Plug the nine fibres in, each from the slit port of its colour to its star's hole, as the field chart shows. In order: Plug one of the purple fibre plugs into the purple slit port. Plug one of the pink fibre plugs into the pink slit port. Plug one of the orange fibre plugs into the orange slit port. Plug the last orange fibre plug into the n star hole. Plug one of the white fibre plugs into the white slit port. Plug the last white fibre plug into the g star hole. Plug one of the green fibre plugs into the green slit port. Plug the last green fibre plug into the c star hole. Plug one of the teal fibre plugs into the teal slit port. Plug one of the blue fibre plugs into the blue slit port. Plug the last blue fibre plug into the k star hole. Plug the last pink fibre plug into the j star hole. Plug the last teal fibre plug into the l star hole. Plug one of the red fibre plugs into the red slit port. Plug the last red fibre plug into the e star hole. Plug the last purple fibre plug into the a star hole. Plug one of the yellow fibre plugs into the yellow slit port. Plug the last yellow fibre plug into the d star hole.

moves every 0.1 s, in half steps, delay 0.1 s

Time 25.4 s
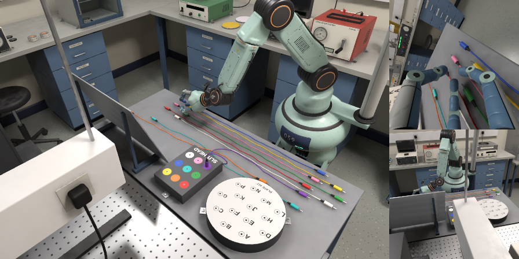C538 R478678523437550559536587465022t500477647i515509646m485508646e560571490

R472506540
R471512538
R478518531500502500500
R485522521
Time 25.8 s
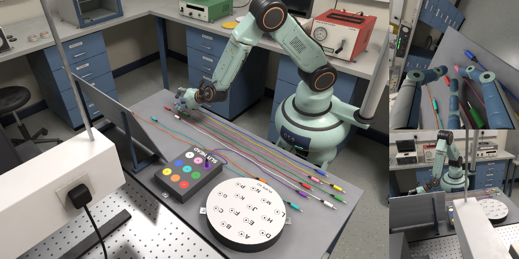C538 R473680531437550560536586465022t500477647i515509646m485508646e555574494

R493524507
R497520502
hold
Rm500501501
